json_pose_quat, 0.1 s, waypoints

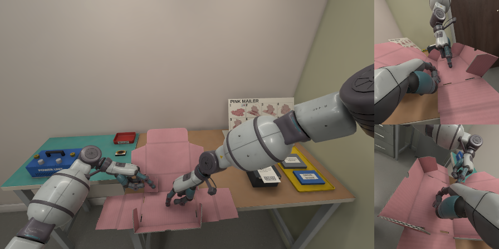R 618 86 22, -2 -9 -100, 2 100 -9, 0, tips 44 95 117, 40 136 149, 8 50 80. L 638 321 20, -16 -34 -93, -42 87 -25, 0, tips 44 -96 117, 40 -137 149, 8 -50 80. Base. Head 9 32. Camera 191 14 686, 84 14 -53, 16 -99 0
{"right": {"position": [0.618, 0.086, 0.022], "rotation": [0.008, -0.009, -0.999, 0.045], "gripper": 0.000, "thumb": [0.044, 0.095, 0.117], "index": [0.040, 0.136, 0.149], "middle": [0.008, 0.050, 0.080]}, "left": {"position": [0.638, 0.321, 0.020], "rotation": [0.115, 0.201, -0.960, 0.155], "gripper": 0.000, "thumb": [0.044, -0.096, 0.117], "index": [0.040, -0.137, 0.149], "middle": [0.008, -0.050, 0.080]}, "base": [0.000, 0.000, 0.000], "head": [0.163, 0.563]}

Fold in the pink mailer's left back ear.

{"right": {"position": [0.618, 0.085, 0.014], "rotation": [0.007, -0.009, -0.998, 0.066], "thumb": [0.045, 0.096, 0.117], "index": [0.039, 0.131, 0.152]}, "left": {"position": [0.640, 0.322, 0.017], "rotation": [0.116, 0.201, -0.960, 0.154], "index": [0.039, -0.136, 0.150]}, "head": [0.156, 0.564]}
